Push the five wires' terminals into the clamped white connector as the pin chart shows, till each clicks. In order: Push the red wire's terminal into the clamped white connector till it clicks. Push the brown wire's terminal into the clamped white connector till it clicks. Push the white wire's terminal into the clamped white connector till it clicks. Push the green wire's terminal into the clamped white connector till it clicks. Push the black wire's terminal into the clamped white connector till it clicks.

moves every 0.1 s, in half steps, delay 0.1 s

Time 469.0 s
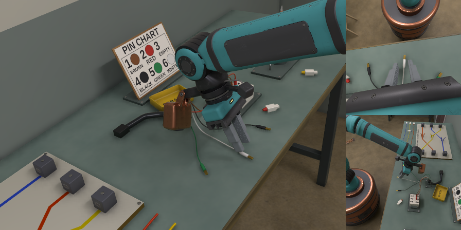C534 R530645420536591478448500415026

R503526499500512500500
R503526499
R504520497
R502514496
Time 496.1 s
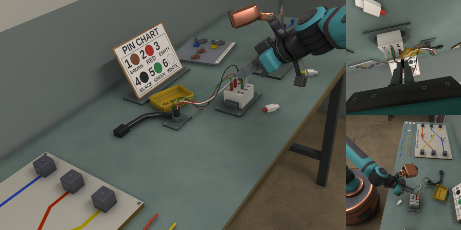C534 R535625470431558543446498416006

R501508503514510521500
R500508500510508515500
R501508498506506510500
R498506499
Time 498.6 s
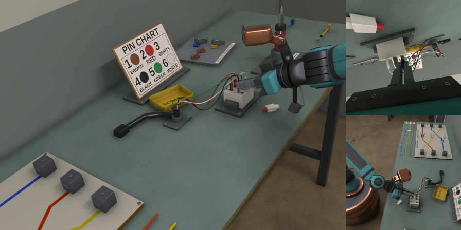C534 R535634471427542554440497420006

R499520497
R499524497
R499522497
R499520497
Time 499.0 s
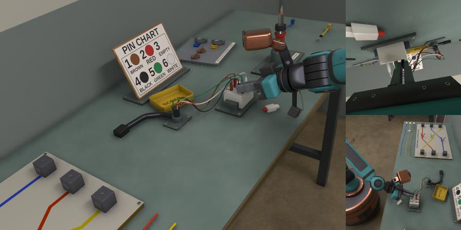C534 R535636471426540555440498420006

hold
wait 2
R498518499
hold
hold
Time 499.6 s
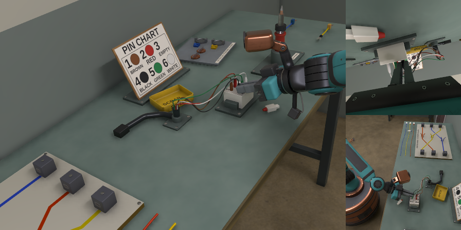C534 R535636471426539555440498420006

R498510499
R498502499
R498498499
R499496497
hold
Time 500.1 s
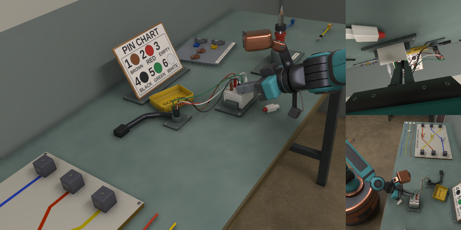C534 R535636471427541554440497420006

hold
hold
R499494497500500500510
R499494497500500500504
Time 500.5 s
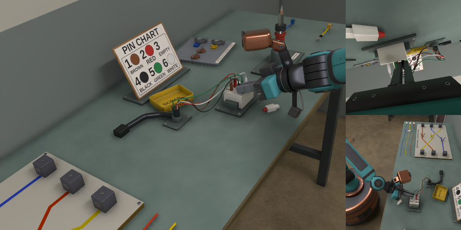C534 R535636471427542554439497420006

hold
R502496501
hold
hold
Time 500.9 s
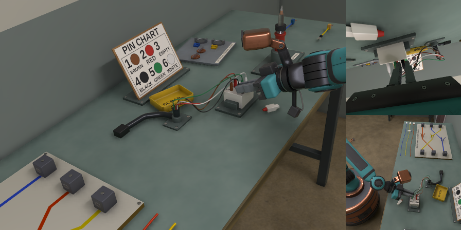C534 R535636471427542554440497420010

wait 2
R510494490499500497500
R521488482497500494500
R533478472492498489500
R543468466490498485500
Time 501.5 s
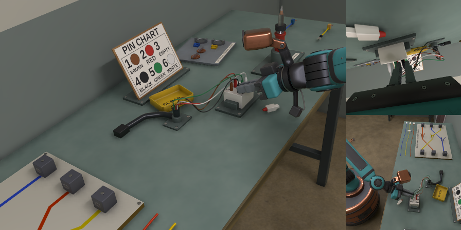C534 R536636470428543554439498420010

R549456463487498482500
R553446460486500479540
R548436462485500476500
R544430465485500476500
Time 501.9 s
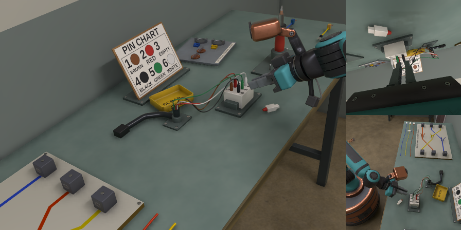C534 R544629464432553550440498420016

R536430472485500476500
R529436479488500480500
R521450486491502484500
R514464491492502489500
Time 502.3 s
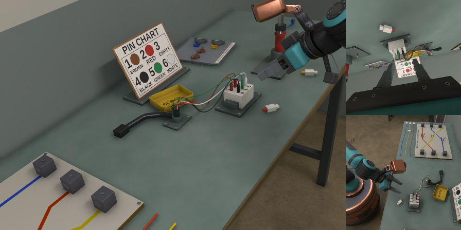C534 R550618459440566545440499420050

R507476495495500493500
hold
hold
hold
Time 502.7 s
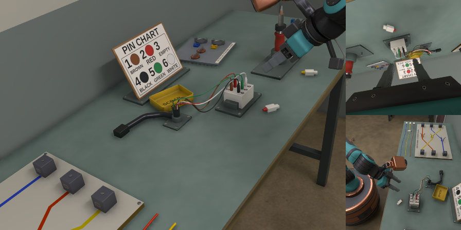C534 R552614458444571542440500420050

hold
hold
hold
hold
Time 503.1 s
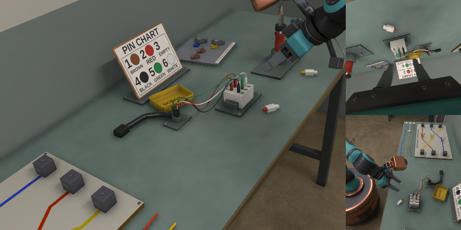C534 R552613458444571542440500420050

hold
hold
hold
hold
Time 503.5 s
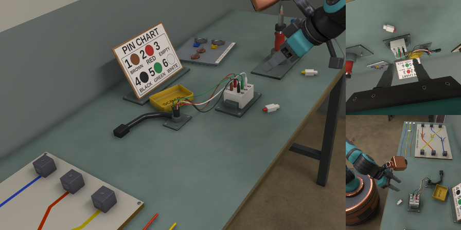C534 R552613458444571542440500420050

done
